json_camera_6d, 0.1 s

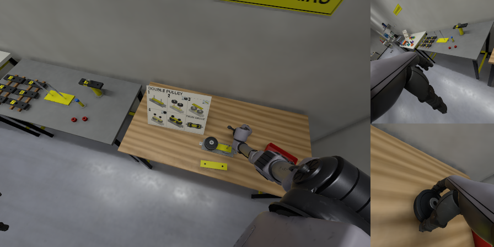R 386 71 1088, 0 44 90, 71 -63 31, 88, tips 15 -4 124, 25 97 125, 5 101 125, -11 40 66, -27 38 59. L -605 287 495, 0 44 90, 69 65 -32, 96, tips 15 12 123, 26 -105 124, 5 -106 125, -16 -106 122, -40 -102 103. Base. Camera 1883, 0 -44 -90
{"right": {"position": [0.386, 0.071, 1.088], "rotation": [-0.704, -0.638, 0.312, 0.710, -0.633, 0.310], "gripper": 0.088, "thumb": [0.015, -0.004, 0.124], "index": [0.025, 0.097, 0.125], "middle": [0.005, 0.101, 0.125], "ring": [-0.011, 0.040, 0.066], "little": [-0.027, 0.038, 0.059]}, "left": {"position": [-0.605, 0.287, 0.495], "rotation": [0.727, -0.616, 0.303, 0.687, 0.652, -0.321], "gripper": 0.096, "thumb": [0.015, 0.012, 0.123], "index": [0.026, -0.105, 0.124], "middle": [0.005, -0.106, 0.125], "ring": [-0.016, -0.106, 0.122], "little": [-0.040, -0.102, 0.103]}, "base": [0.000, 0.000, 0.000]}

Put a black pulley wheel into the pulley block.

{"right": {"position": [0.386, 0.071, 1.087], "rotation": [-0.704, -0.638, 0.312, 0.710, -0.633, 0.310], "gripper": 0.071, "thumb": [0.015, 0.002, 0.125], "index": [0.025, 0.097, 0.126], "middle": [0.005, 0.095, 0.125], "ring": [-0.011, 0.040, 0.066], "little": [-0.027, 0.038, 0.059]}, "left": {"position": [-0.606, 0.287, 0.494], "rotation": [0.727, -0.616, 0.303, 0.687, 0.652, -0.321], "gripper": 0.096, "thumb": [0.015, 0.012, 0.123], "index": [0.026, -0.105, 0.124], "middle": [0.005, -0.106, 0.125], "ring": [-0.016, -0.106, 0.122], "little": [-0.040, -0.102, 0.103]}, "base": [0.000, 0.000, 0.000]}
